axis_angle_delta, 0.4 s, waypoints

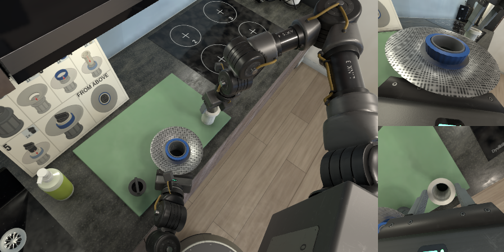R 420 -454 1009, 21 -12 -97, -51 -86 0, 65. L 432 -244 947, 45 -86 -26, -89 -46 0, 66. Camera 305 58 1722, 17 -48 -86, -85 -52 12

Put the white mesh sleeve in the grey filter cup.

right position: 0.1 1.5 1.7; rotation: -0.05 0.12 0.99 3.5; gripper: 6.1
left position: 0.0 0.0 0.0; rotation: -0.42 0.86 0.30 0.1; gripper: 5.0
